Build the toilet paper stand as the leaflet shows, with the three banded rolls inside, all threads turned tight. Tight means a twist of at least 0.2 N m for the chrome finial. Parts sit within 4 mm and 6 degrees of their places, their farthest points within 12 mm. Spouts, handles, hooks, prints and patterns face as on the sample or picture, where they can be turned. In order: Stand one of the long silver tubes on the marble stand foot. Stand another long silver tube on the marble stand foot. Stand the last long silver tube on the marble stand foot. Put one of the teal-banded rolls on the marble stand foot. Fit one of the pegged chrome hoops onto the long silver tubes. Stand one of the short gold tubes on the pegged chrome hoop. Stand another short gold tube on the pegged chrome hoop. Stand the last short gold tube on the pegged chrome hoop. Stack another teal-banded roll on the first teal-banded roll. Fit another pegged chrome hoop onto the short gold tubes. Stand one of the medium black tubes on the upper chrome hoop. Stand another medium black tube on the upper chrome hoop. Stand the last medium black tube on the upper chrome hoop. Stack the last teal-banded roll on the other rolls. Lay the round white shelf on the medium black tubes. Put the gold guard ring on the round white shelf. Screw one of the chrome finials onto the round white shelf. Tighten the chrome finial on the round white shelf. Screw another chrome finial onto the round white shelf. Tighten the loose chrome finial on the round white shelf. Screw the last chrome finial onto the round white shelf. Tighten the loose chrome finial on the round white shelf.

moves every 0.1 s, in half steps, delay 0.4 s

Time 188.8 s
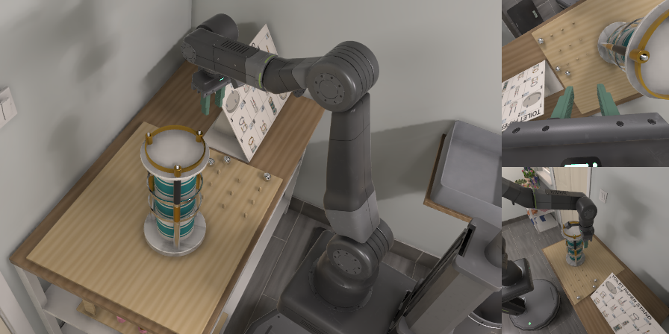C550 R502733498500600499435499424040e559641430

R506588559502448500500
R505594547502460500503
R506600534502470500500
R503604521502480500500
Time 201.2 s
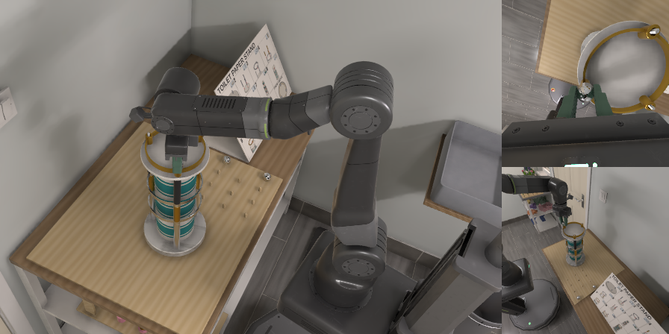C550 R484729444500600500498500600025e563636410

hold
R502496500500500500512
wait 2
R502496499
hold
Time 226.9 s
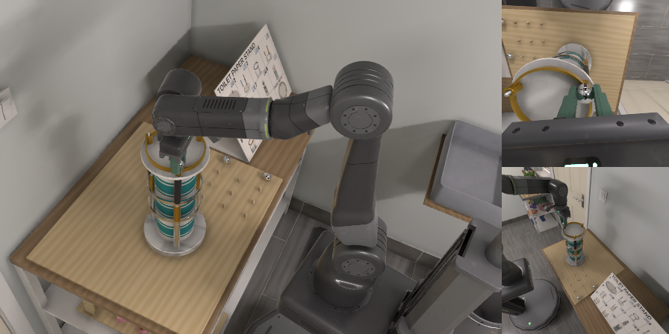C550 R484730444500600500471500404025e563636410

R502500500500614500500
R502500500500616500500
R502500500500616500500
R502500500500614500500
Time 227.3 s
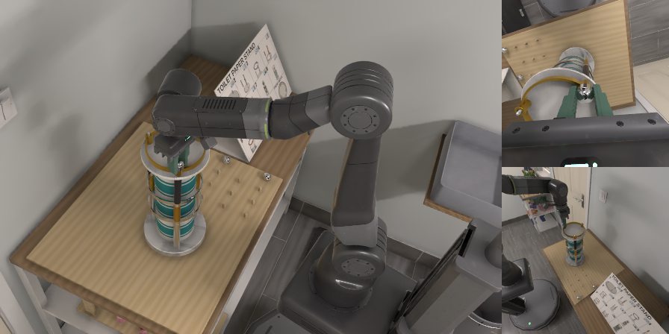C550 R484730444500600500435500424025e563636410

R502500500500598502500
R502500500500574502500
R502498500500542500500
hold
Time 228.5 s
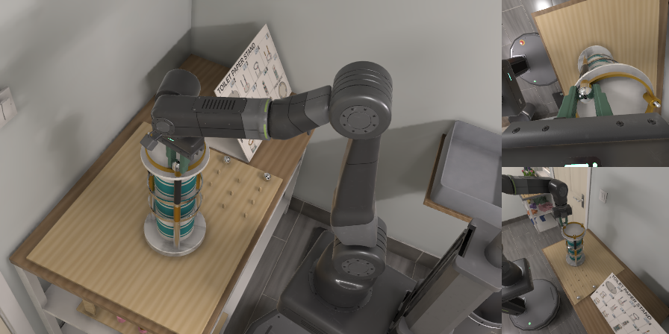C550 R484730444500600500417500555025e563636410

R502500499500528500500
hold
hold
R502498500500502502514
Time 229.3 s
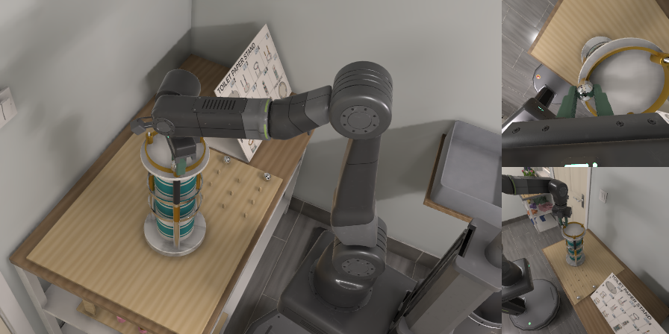C550 R484730444500600500463500593026e563636410

R502484500
R502466500
R505440505500494500500
R507426512500484500500
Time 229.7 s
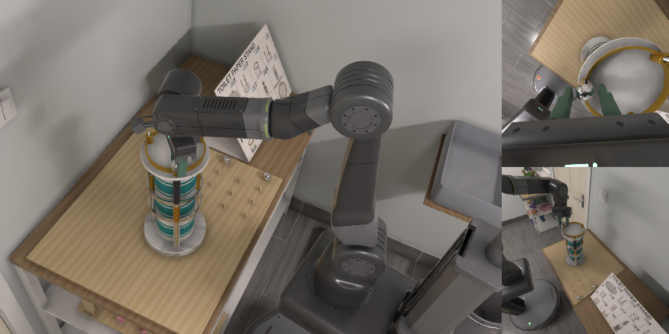C550 R484730444500600500464500593040e563636410

R514438528500464500500
R520460544500444500500
R522482555500434500500
R521500557502430499500
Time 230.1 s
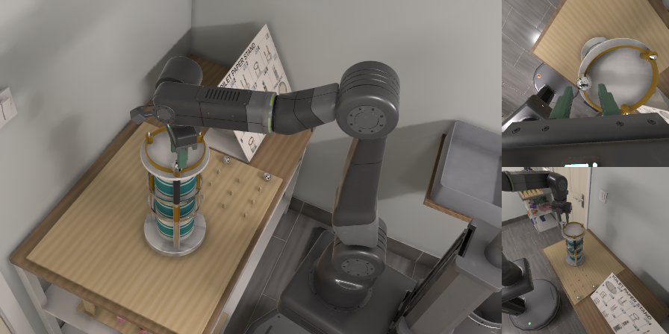C550 R485721445500600500461500592040e566636410

R521512557502430499500
R524516555500430500503
R523516557500430500500
R523516557502430500500
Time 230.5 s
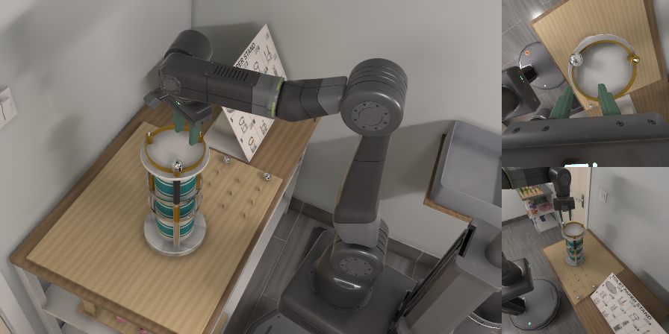C550 R488713453499600499431500572040e568635411

R524516555502430500500
R524514555500430500500
R524514555500430498500
R524516555502430499500
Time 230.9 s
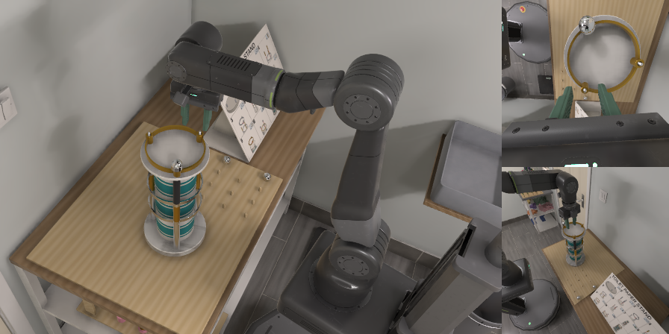C550 R493717467500600500402500521042e567636415

R524516555502430500500
R524516555500428500500
R522516555500428500500
R522514555502430500500
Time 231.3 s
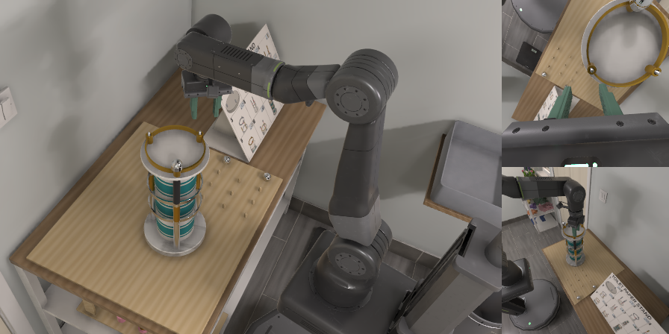C550 R498721480500600500405500468043e565637420

R524514555502430500500
R524516555502430500500
R522516555502430500500
R522516555502430499500
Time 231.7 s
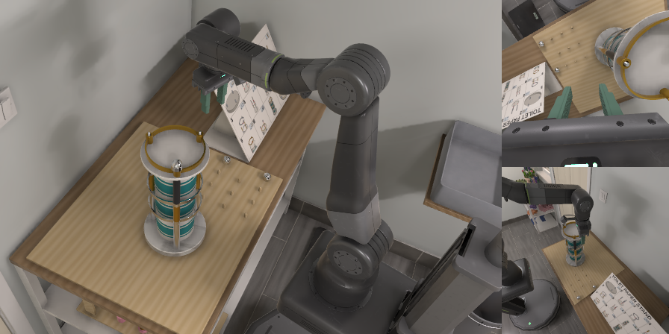C550 R503724492500600499435499424043e562639426

R524516555500430498500
R524518555500430500503
R524522553502430500500
R522528553502430500500
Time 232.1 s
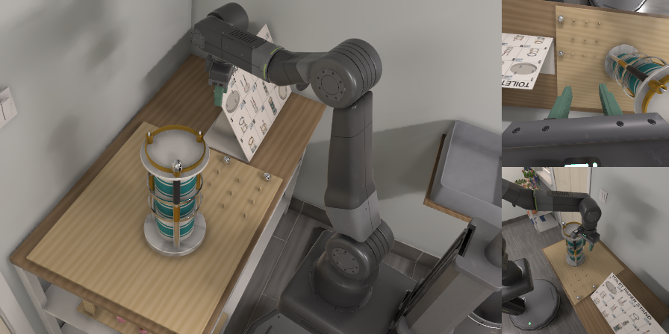C550 R507728505499600500483500401043e560641432

R522540553502430500500
R522552555502430500500
R521570548500438498500
R517586539500448498500
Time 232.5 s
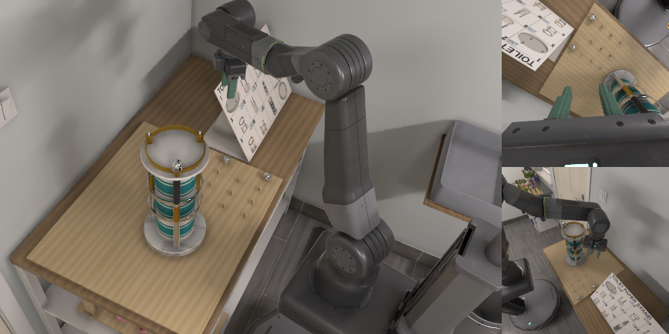C550 R512732516500600500529500404043e558644441

R510596525502464500500
R507600512502480500500
R503602503
R500604498
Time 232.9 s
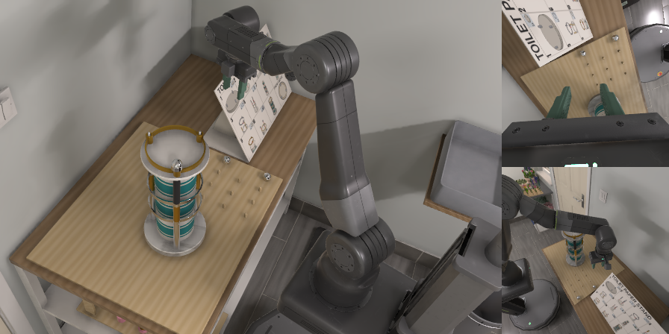C550 R517747529500600499576499435046e555650451

R500604498
R501604496
R500602498
R500602498
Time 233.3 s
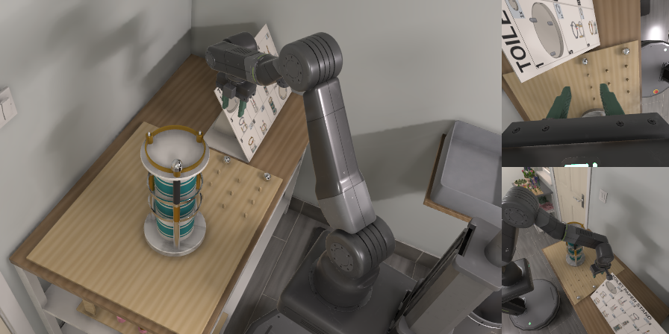C550 R518770532500600500584500445046e550658460

R500598498
R500588498
R500566498
R500542498
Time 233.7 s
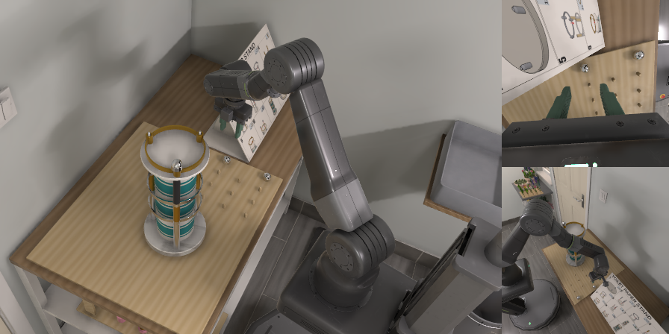C550 R518793532500600500584500445046e544668469

R501518496
R501504496
R500498498
hold
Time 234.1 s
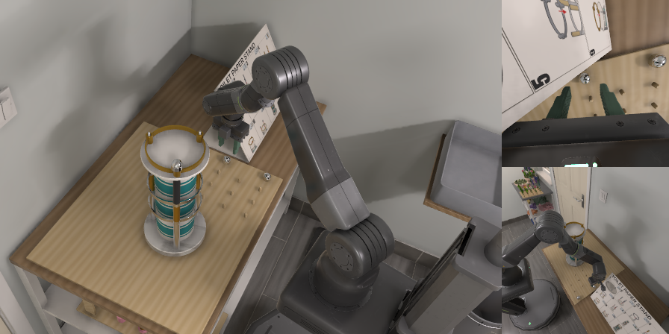C550 R518811532500600500584500445046e539680476

hold
hold
R499498496
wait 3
R500514498
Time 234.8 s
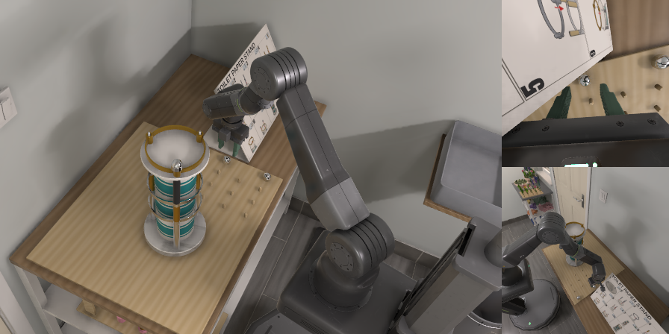C550 R518812532500600500584500445046e538681477

R499530498
R499546498
R499552498
R500546498
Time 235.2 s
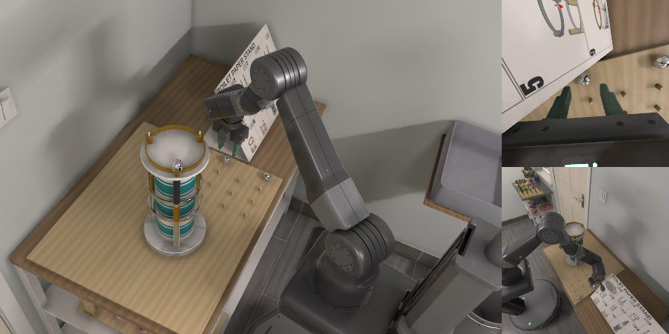C550 R518813532500600500584500445046e538681477

R500530498
R500514498
hold
hold
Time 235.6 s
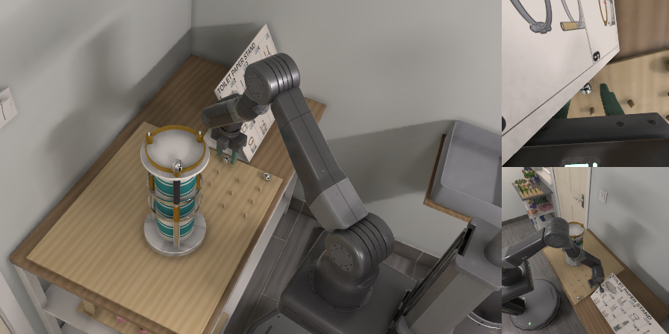C550 R517823532500600500584500445046e535688480

R500498498500500500460
R500498498500500500460
R500498498500500500460
R500498498500500500460
R500498498500500500474
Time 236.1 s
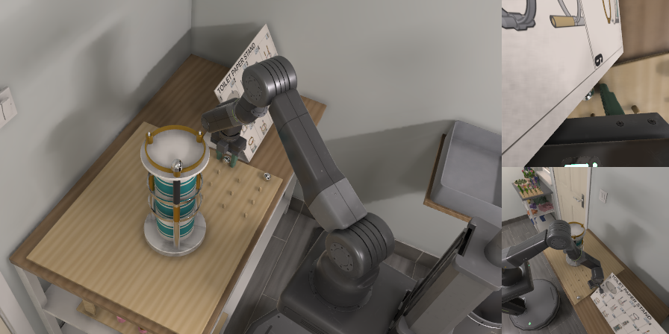C550 R517826532500600500584500445046e534691481

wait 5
R500482498
R500462498
R500434498
R500412498
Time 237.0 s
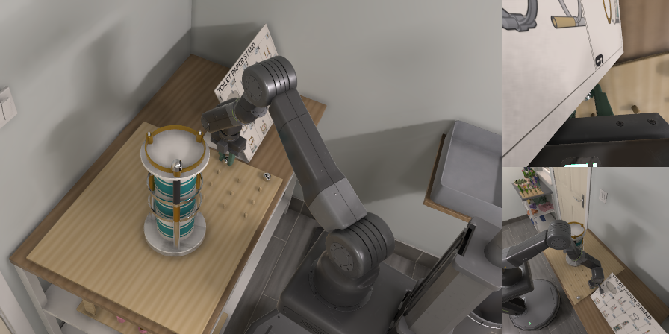C550 R517826532500600500584500445026e534691481

R503398497
R503394497
R500392498
R499392498
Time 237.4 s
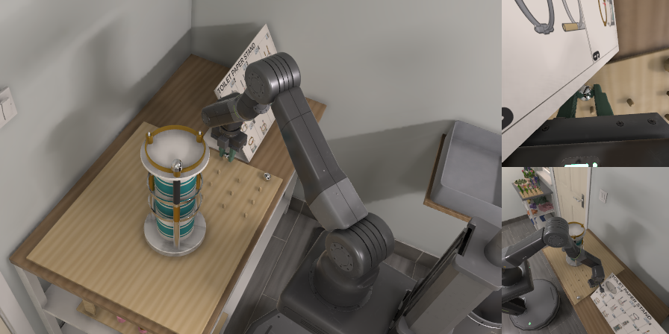C550 R517819532500600500584500445026e536686479

R500392498
R500392498
R499394496500498500500
R498394493500496500500
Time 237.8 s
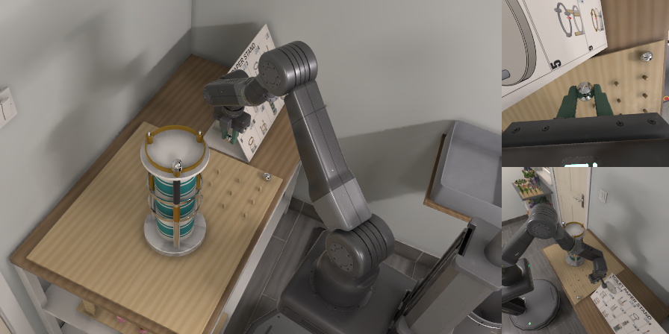C550 R518796532500600500584500445026e542671471

R491394486500492500500
R483398475500486500500
R473406465500476500500
R468414455500470500500
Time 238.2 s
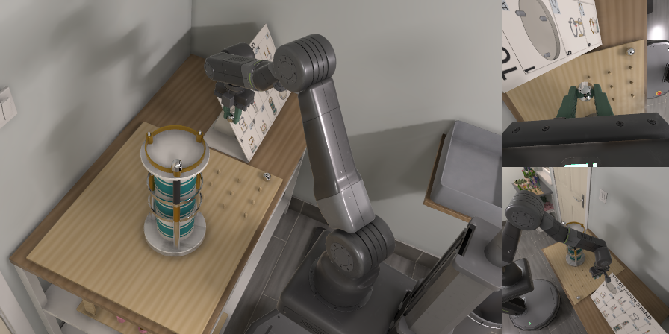C550 R517772531500600500584500446026e548660462

R461430447500466500500
R459444447500464500500
R459458447500464500500
R461466447500464500500
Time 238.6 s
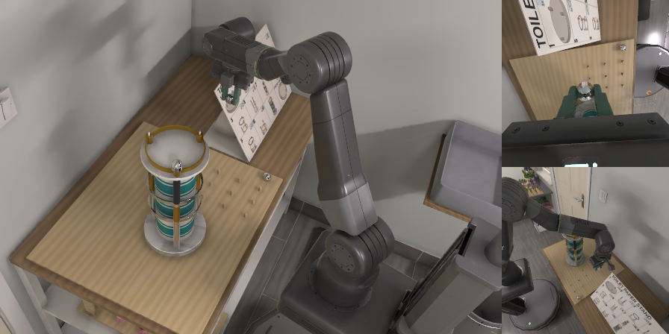C550 R514750527500600500590500456026e553652452

R462472446498464500500
R461476447498464500500
R461478447500464500500
R459480447500466502500
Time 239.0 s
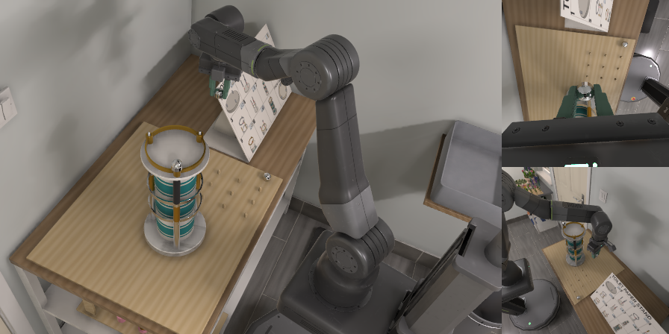C550 R506738517500600501597500478026e553647443

R459480447500466502500
R461478447500464500500
R462478446500464500500
R461480447500464500500
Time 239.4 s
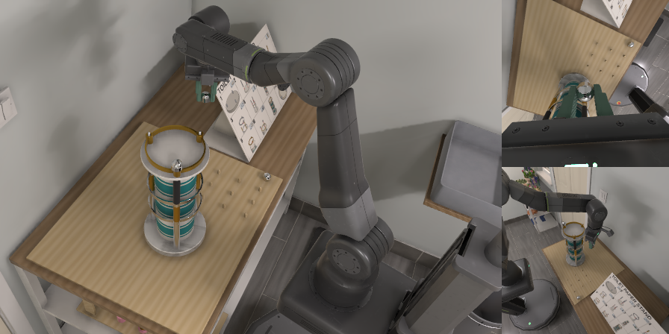C550 R496732505500600500600500509026e552645436

R461480447500464500500
R461478447500464500500
R461478447500464502500
R461480447500464502500
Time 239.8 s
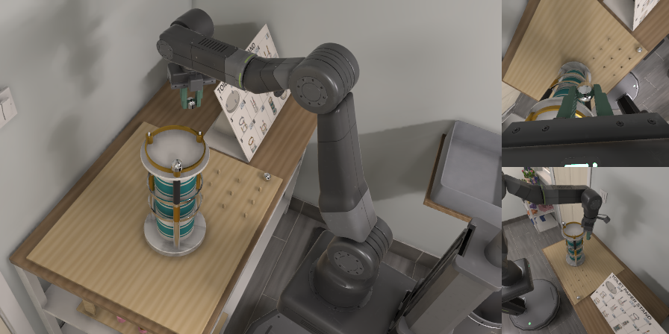C550 R487728493500600500594500535026e551644431

R461478447500464500500
R461478449500466500500
R466482455498470500500
R471484460498472500500
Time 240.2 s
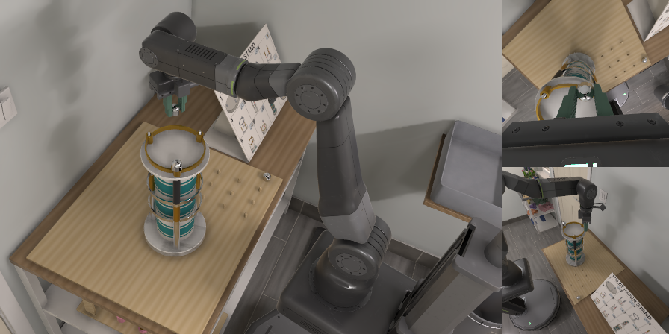C550 R478723482500600500580500560026e549643426

R478488470500480500500
R488492481500488500500
R496496491500494502500
hold
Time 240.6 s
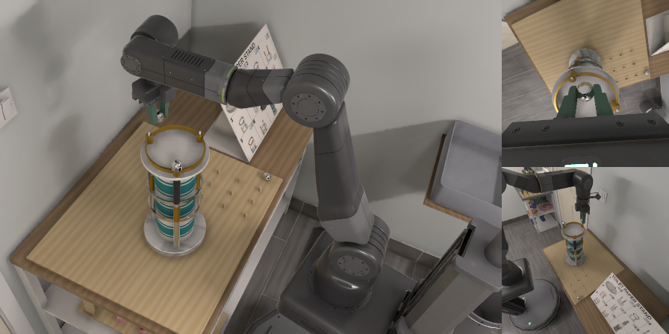C550 R469719471500600500562500578026e546644422

hold
R502498500500500500500
hold
R502506500
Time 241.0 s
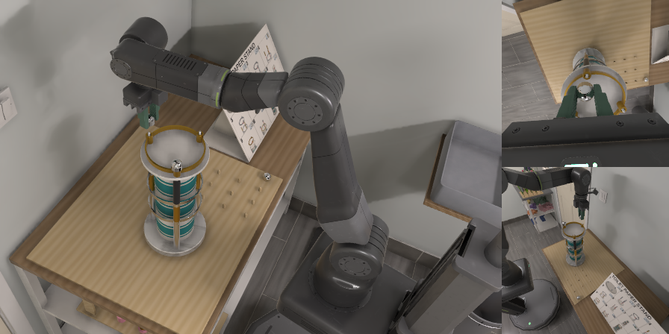C550 R465718466500600500553500585026e545644421

R501522504
R501536506
R500544508
R501538506
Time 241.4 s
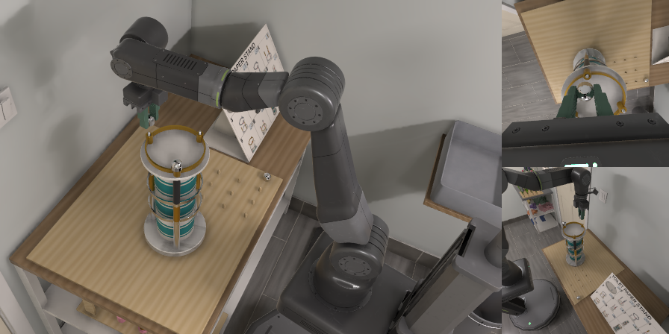C550 R465717466500600500553500585026e545644421

R501528502
R502516499500516500500
R500506498500544500500
R502502499500574500500
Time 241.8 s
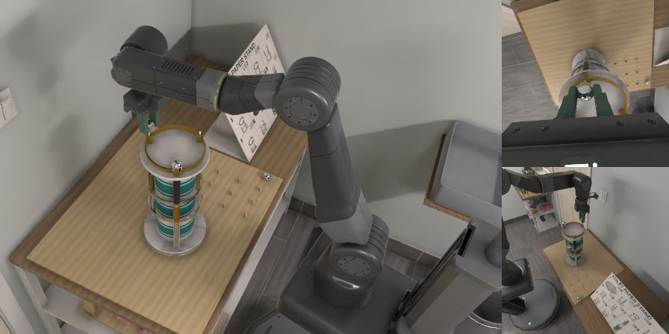C550 R465725468500600500553500585026e543646422

R502502500500598500500
R502502500500612500500
R502502500500618500500
R502502500500618500500
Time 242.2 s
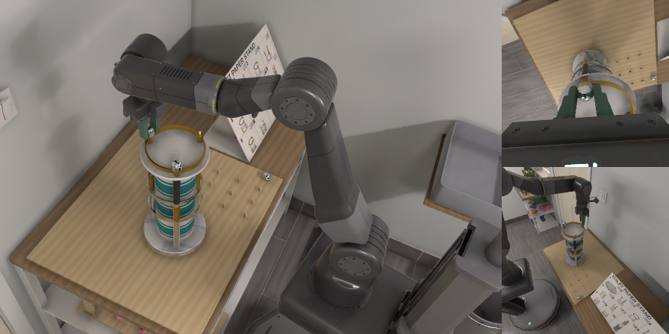C550 R465729468500600500561500579026e542646422

R502502500500618500500
R504502501500618500500
R504502501500618500500
R504502501500618500500
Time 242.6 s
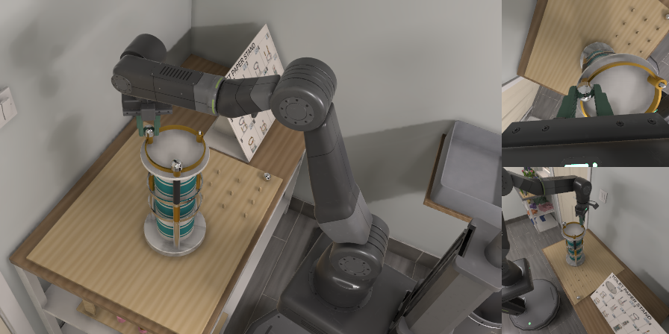C550 R464729468500600500600500506026e542646422

R504502501500618500500
R504502501500618502500
R506502501500618502500
R506502501500618500500
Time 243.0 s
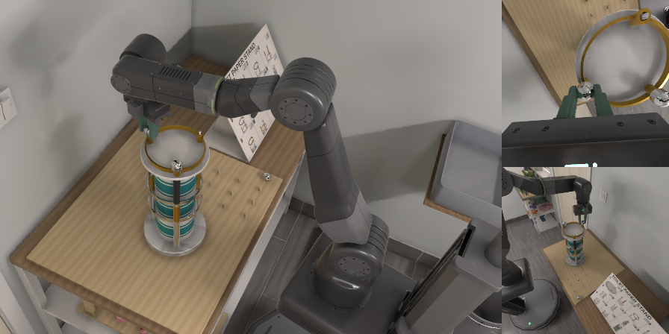C550 R464729468500600500575500434026e541646422

R506502499498618500500
R506502499498618500500
R504502499498618500500
R504502499498618500500
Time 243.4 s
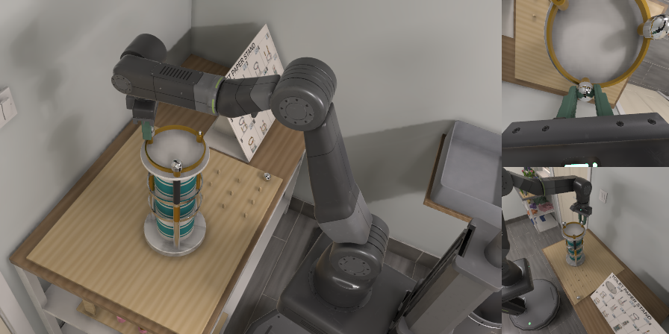C550 R464729468499600500486500401026e542646422

R504502499498618500500
R505502497500618500500
R505502497500618500500
R505502497498618500500
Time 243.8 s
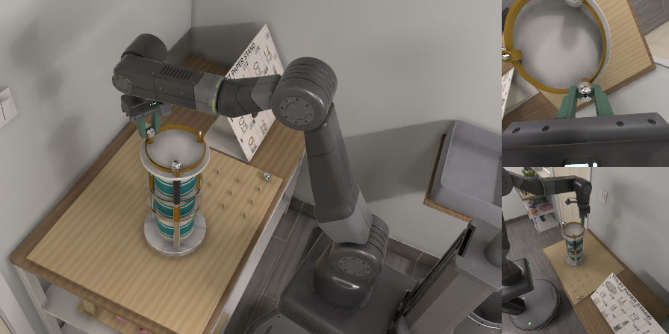C550 R464729468499600500420500440026e542646422

R502502499498618500500
R502502499500618500500
R502502499500618500500
R502502499500608502500
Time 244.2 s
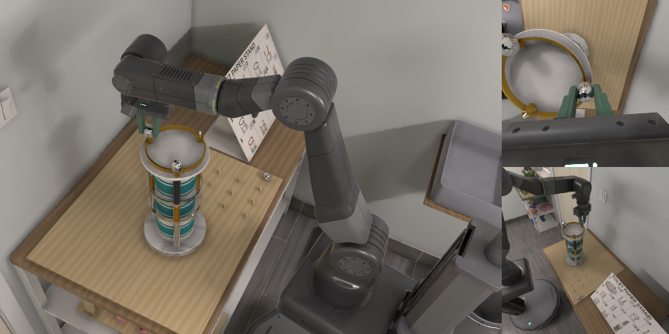C550 R464729468500600501403500524026e542646422

R502502499500588502500
R502500499500560500500
R502500499500528500500
hold
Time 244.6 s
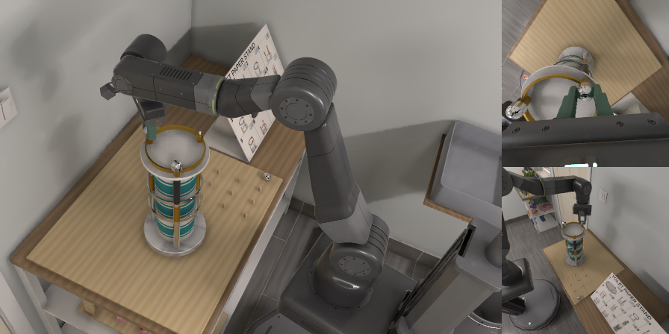C550 R465729468500600500467500595026e542646422

hold
R502498499
R502496499
hold
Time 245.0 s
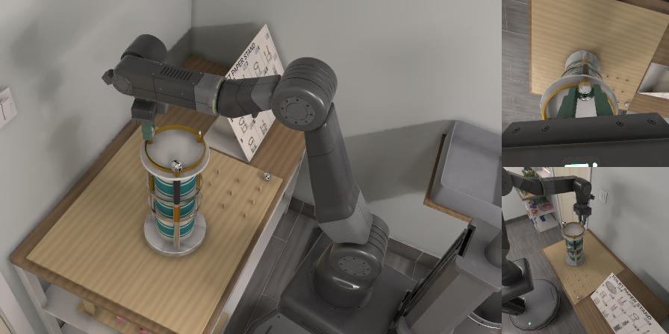C550 R465729468500600500513500599025e542646422

hold
R502494500500500500512
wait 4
R502500499
R502502499500484500500
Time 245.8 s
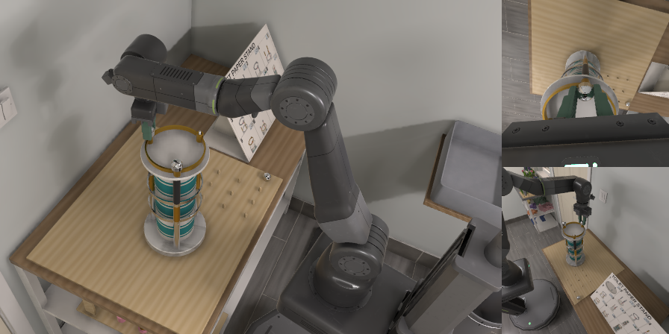C550 R465729468500600500513500599026e542646422

R502506499500456500500
R502506500500426500500
R502502500500402500500
R502498500500388500500
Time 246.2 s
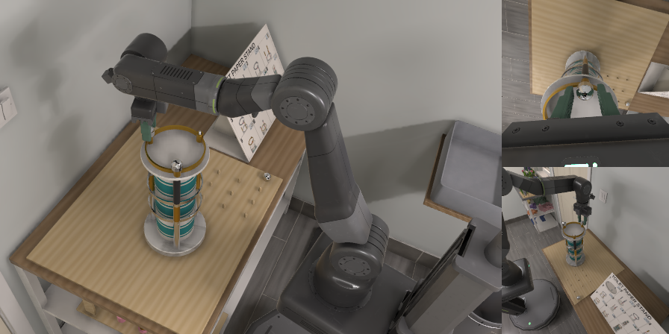C550 R465729468500600500512500599037e542646422

R502498499500384500500
R502500499500384500500
R502500499502384500500
R502498499502384500500
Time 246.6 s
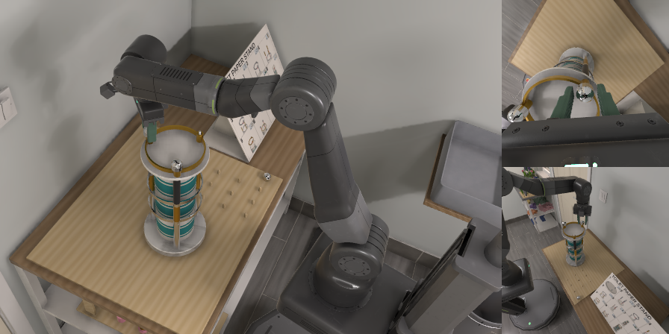C550 R464730468500600500452500588037e542646422

R502496499500382500500
R502498500500382500500
R502500500500384500500
R502500499500384500500
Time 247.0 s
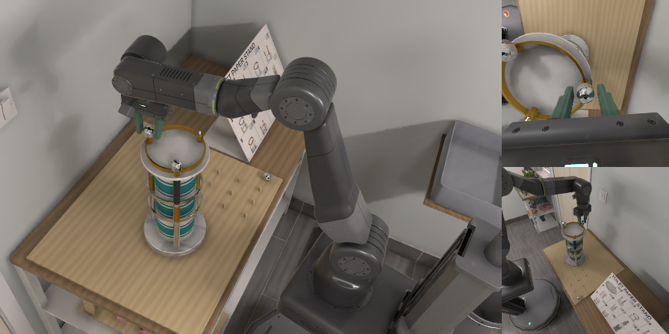C550 R464730468500600500402500519037e542646422

R502498499502384500500
R502498500502384500500
R502498500500384498500
R502498500500384498500
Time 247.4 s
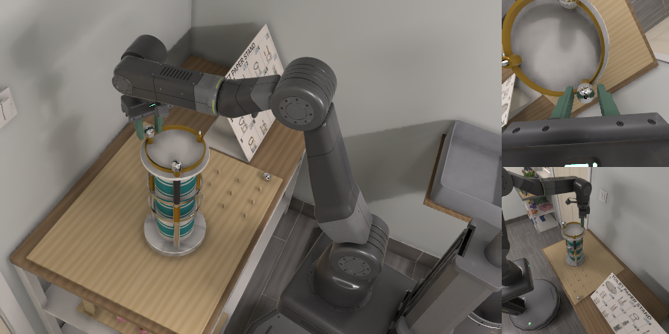C550 R464730468500600500424500435037e542646422

R502498499500382500500
R504498499502382500500
R504498499502384500500
R502498499500384500500
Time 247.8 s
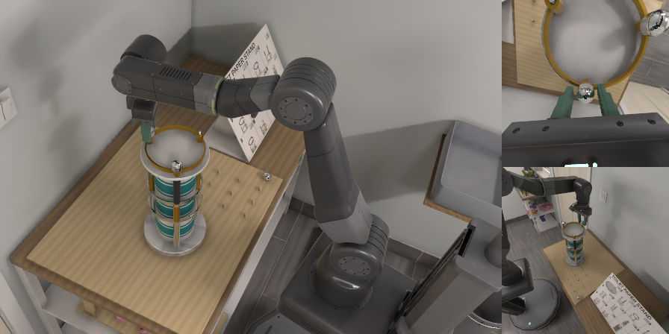C550 R464730468500600500502500400037e541646422

R502500500500384500500
R502500500500384500500
R502498499500384500500
R502498499500384500500
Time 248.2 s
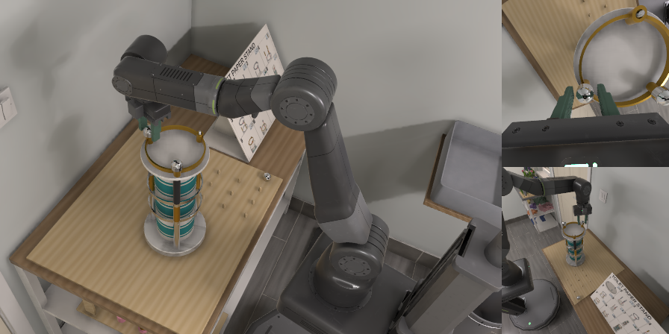C550 R465729468500600500571500430037e542646422

R502498499502384500500
R502498500502394500500
R502498500500412500500
R502500500500442500463
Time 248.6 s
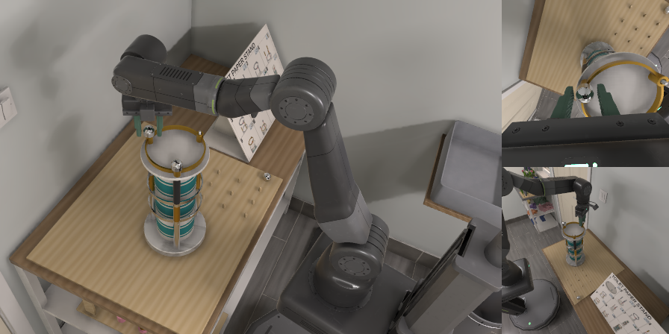C550 R464730468500600500598500522037e542646422

R502500499500474500500
hold
hold
hold
